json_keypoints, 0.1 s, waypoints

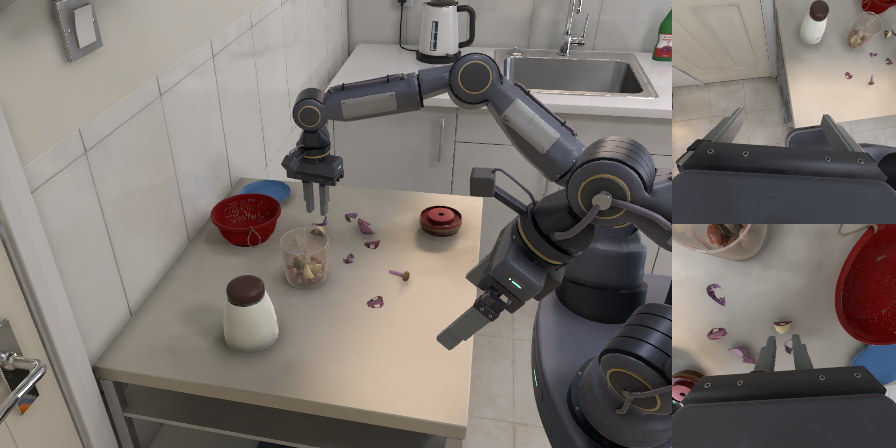R 633 -233 948, 0 0 -100, 98 -20 0, 22. L 310 283 1150, 53 -12 -84, -21 -98 0, 110. Base. Camera 315 846 1610, 21 -82 -53, -97 -23 -3
{"right": {"points": [633.4, -232.7, 1067.9, 612.4, -228.4, 948.0, 654.0, -237.0, 947.9]}, "left": {"points": [245.6, 296.6, 1251.0, 295.9, 219.0, 1150.6, 323.3, 346.1, 1150.3]}, "base": [0.0, 0.0, 0.000]}

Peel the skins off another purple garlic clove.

{"right": {"points": [633.8, -232.9, 1068.6, 615.2, -229.6, 948.7, 651.0, -236.6, 948.5]}, "left": {"points": [245.8, 296.9, 1250.5, 296.5, 219.2, 1150.4, 323.9, 346.3, 1150.0]}, "base": [0.4, -0.5, -0.001]}
